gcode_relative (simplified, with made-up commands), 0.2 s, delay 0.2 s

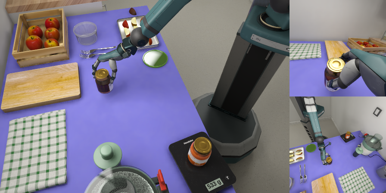R 588 -531 108, 53 3 -85, 15 -99 5, 61, tips 15 9 124, 21 84 125, 4 85 125. Camera 1047 -41 809, -52 -32 -79, -52 86 -1

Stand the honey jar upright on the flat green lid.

G91 G1 X-41.3 Y10.2 Z0.3 A0.0 B0.0 C-2.1 S45.7
